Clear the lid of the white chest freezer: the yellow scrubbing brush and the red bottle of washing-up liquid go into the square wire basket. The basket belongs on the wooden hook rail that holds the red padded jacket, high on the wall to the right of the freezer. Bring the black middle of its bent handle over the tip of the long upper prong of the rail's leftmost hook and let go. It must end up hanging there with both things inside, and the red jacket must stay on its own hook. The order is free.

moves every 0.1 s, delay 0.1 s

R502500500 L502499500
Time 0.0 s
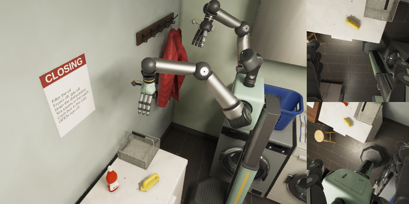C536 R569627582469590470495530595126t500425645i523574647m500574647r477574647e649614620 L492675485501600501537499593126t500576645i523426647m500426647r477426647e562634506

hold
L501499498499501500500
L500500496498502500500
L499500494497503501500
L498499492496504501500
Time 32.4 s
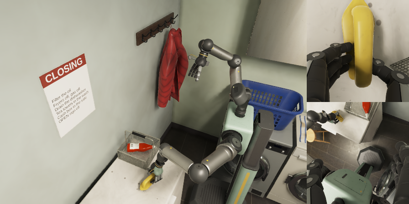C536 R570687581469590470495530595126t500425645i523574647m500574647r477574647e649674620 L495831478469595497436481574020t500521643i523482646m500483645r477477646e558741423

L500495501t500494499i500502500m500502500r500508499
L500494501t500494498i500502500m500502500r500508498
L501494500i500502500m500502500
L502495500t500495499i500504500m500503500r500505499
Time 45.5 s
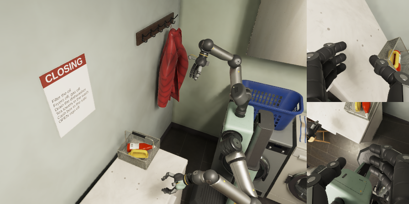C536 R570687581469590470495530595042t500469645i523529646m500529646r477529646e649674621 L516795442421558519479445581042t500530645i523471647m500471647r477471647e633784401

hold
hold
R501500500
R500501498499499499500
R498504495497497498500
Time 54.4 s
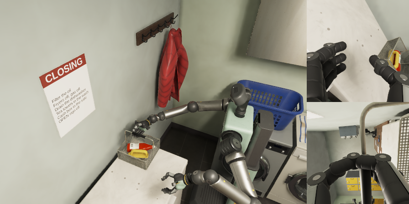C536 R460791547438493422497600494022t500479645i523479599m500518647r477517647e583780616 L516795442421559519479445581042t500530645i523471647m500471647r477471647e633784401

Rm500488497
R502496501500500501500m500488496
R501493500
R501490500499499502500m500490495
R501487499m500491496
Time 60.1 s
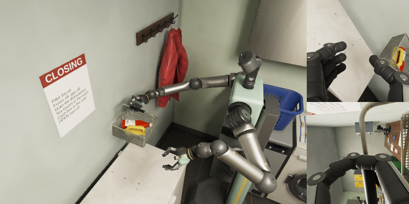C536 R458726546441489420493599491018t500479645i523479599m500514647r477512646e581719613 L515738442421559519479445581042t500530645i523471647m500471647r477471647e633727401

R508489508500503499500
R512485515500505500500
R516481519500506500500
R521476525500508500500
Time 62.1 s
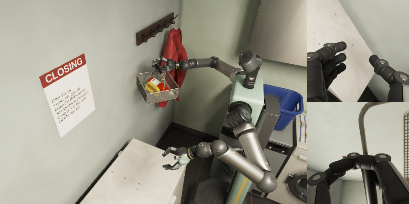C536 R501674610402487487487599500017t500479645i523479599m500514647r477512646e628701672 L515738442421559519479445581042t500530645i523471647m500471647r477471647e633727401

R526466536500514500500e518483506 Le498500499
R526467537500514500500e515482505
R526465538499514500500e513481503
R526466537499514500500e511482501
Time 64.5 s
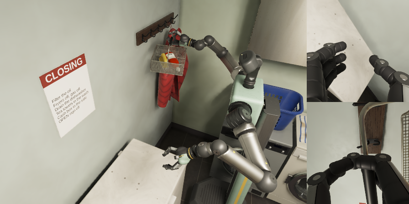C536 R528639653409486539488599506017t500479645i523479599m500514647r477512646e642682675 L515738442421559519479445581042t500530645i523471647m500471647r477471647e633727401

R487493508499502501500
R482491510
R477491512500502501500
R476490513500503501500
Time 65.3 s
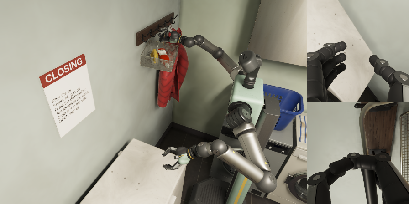C536 R510635663412484546486599507017t500479645i523479599m500514647r477512646e632681672 L515738442421559519479445581042t500530645i523471647m500471647r477471647e633727401

R484484509500501502500
R488483508
R490483506
R491484505i500500501m500505499r500507501
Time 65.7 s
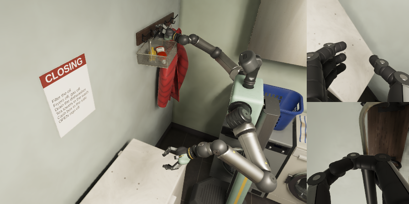C536 R502630668414482548484598509017t500479645i523478598m500513647r477512646e627679669 L515738442421559519479445581042t500530645i523471647m500471647r477471647e633727401

R492484505i500500502m500507498r500511501
R492484505i500500503m500507498r500510500
R492486506499500500500i500500503m500501498r500501499
R492487506498500499500m500491498r500489498
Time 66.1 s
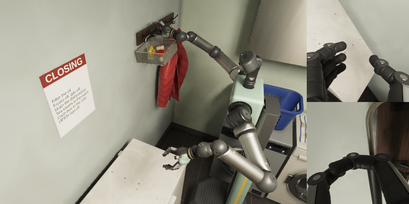C536 R497625670414482548484598508029t500479645i523478599m500525647r477528648e623676666 L516738442421559519479445581042t500530645i523471647m500471647r477471647e633727401

R491489506498499498500i500500501m500488498
R489491507498499498500
R489496507498500498500
R489501507
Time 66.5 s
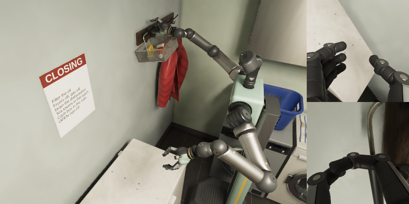C536 R493622672413485548487599506028t500479645i523478601m500524646r477528647e619673663 L516738442421559519479445581042t500530645i523471647m500471647r477471647e633727401

R490506506499500498500
R490510506499500498500i500502499
R492513507498500498500i500503498m500493498
R494515507498500498500i500505499m500493498r500492498
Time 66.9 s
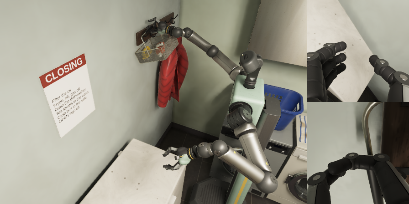C536 R489623673413488548489599505024t500479645i523477599m500521645r477525647e616672661 L516738442421558519479445581042t500530645i523471647m500471647r477471647e633727401

R498513506498500498500i500505501m500493498
R501512504i500504505m500493499r500492498
R502513502499500498500i500502508m500493499
R501515502499500497500
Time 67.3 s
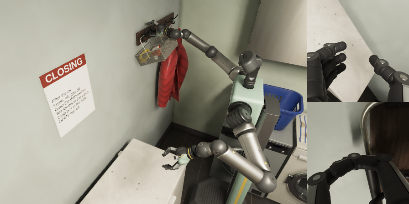C536 R486629675413491548492600503021t500479645i523481597m500517644r477522646e615674661 L515738442421559519479445581042t500530645i523471647m500471647r477471647e633727401

R501514501i500496500
R502513501499500498500i500494497r500497499
R502509500i500494496r500496499
R503507499i500497497
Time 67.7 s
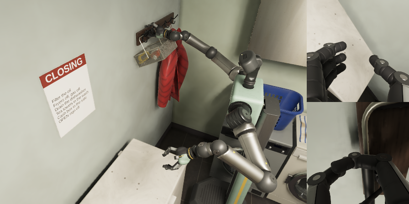C536 R485634676413494548494600502018t500479645i523478600m500514645r477517645e615676662 L515738442421559519479445581042t500530645i523471647m500471647r477471647e633727401

R504505499501500499500i500501499
R503504499i500503501
hold
hold
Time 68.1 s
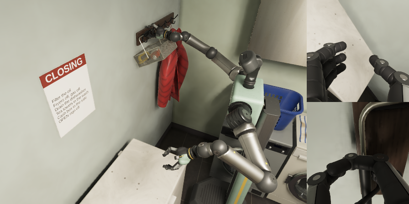C536 R486635676413494548494600502017t500479645i523477598m500513644r477514644e616677662 L516738442421559519479445581042t500530645i523471647m500471647r477471647e633727401

R503499500500500500500t500489500m500509499r500513502
Rm500511501r500517504
Rt500490500m500514503r500517504
R502502500m500517503r500516502
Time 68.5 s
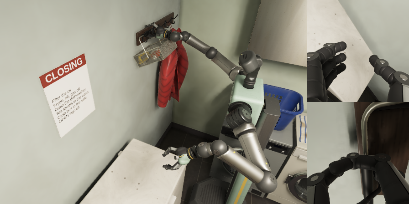C536 R486634676413493549494600502029t500472645i523478599m500519644r477523646e616676662 L516738442421559519479445581042t500530645i523471647m500471647r477471647e633727401

Rm500517502r500513500
Rm500514500r500512499
Rm500512499r500512498 L502499500
Rm500512498r500510498
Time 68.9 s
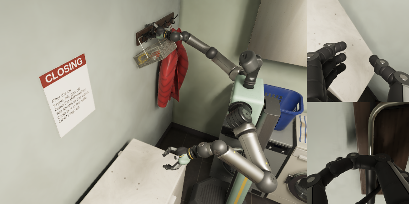C536 R486634676413494549494600502053t500467645i523478599m500538648r477540648e616676662 L516738442421558519479445581042t500530645i523471647m500471647r477471647e633727401

Rr500506499
hold
Rm500501500
hold
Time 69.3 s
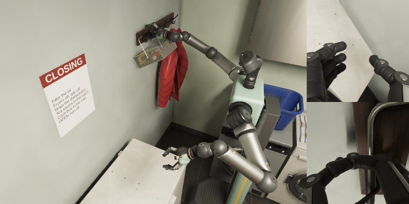C536 R486635676413494549494600502064t500467645i523478599m500549646r477549647e616676662 L516738442421559519479445581042t500530645i523471647m500471647r477471647e633727401

hold
hold
R502500501
R502500502
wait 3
R509499498t500493500i500539542m500489500r500489500
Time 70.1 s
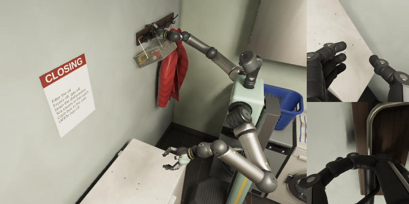C536 R486635676413494549494600502064t500467645i523478599m500549646r477549647e616677662 L516738442421559519479445581042t500530645i523471647m500471647r477471647e633727401

R515498495t500489500i500557546m500493500r500492500
R521497493t500487500i500554537m500498501r500498500
R524496492t500487500i500538512m500506500r500506500
R525491491t500487500i500532504m500509500r500510500
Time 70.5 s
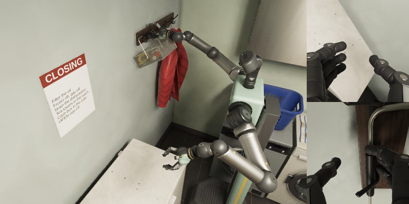C536 R492634674413494548494600502069t500457645i523527645m500544647r477543647e619677664 L516738442421558519479445581042t500530645i523471647m500471647r477471647e633727401

R526485490t500490500i500524501m500508500r500508500
R530481489i500514500
R533481488m500503500
R538483486
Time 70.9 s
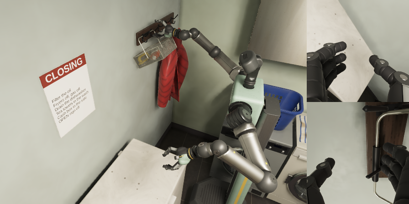C536 R503628669413494548494600503087t500447645i523553647m500552647r477552647e623676666 L516738442421559519479445581042t500530645i523471647m500471647r477471647e633727401

R542487485r500501500
R544491485
R545494483
R545495483e514488502
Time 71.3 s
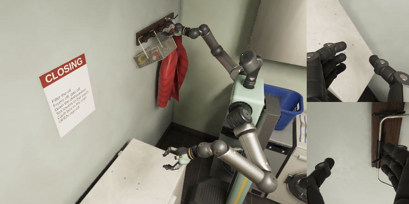C536 R521623662413493548494600503089t500446645i523553647m500553647r477553647e628674668 L516738442421558519479445581042t500530645i523471647m500471647r477471647e633727401

R540496486e519482502
R531497489e519481501
R521498493e516485500
R510499497499500500500e508492499
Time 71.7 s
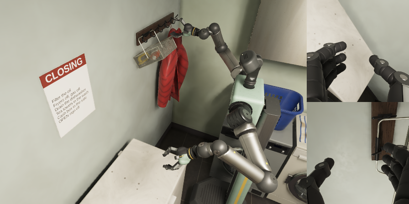C536 R536622656413493548494600503089t500446645i523553647m500553647r477553647e635668669 L516738442421558519479445581042t500530645i523471647m500471647r477471647e633727401

R503500500
hold
hold
hold
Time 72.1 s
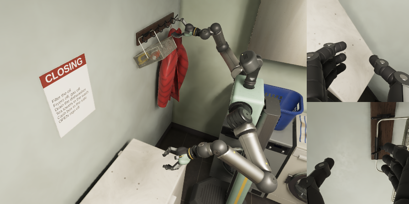C536 R537622656413494548494600502089t500446645i523553647m500553647r477553647e637666669 L516738442421559519479445581042t500530645i523471647m500471647r477471647e632727401

hold
hold
hold
hold
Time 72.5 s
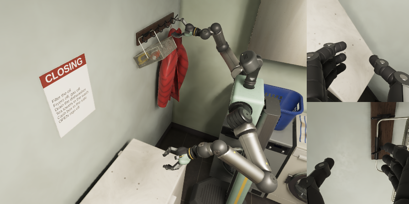C536 R537622656413493548494600502089t500446645i523553647m500553647r477553647e637666669 L516738442421558519479445581042t500530645i523471647m500471647r477471647e633727401

hold
hold
hold
hold
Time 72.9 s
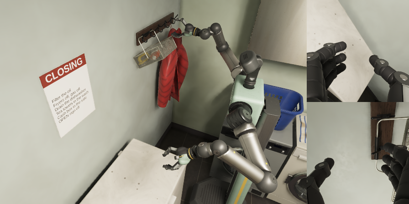C536 R537622656413494548494600502089t500446645i523553647m500553647r477553647e637666669 L516738442421559519479445581042t500530645i523471647m500471647r477471647e633727401

hold
hold
hold
hold
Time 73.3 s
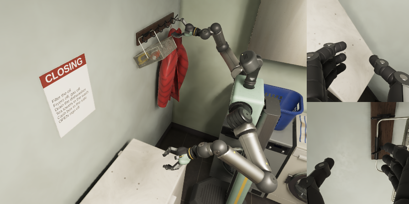C536 R537622656413494548494600502089t500446645i523553647m500553647r477553647e637666669 L516738442421558519479445581042t500530645i523471647m500471647r477471647e633727401

done
